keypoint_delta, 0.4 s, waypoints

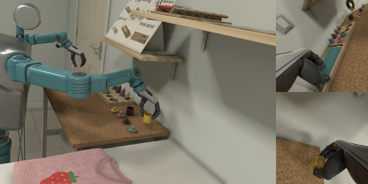R 123 494 1148, 1 100 0, 99 -1 -11, 35, tips 15 22 124, 22 72 126, 4 72 125. L -354 441 1732, 18 98 0, -98 18 3, 23, tips 15 -28 124, 21 -65 125, 4 -66 125. Base. Camera 563, 5 32 95, 99 -15 0

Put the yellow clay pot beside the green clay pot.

R410481619515500497485500501t501516497i499489498m500495499 L500500500504499500495501500t500500500i500500500m500499500 B500500500
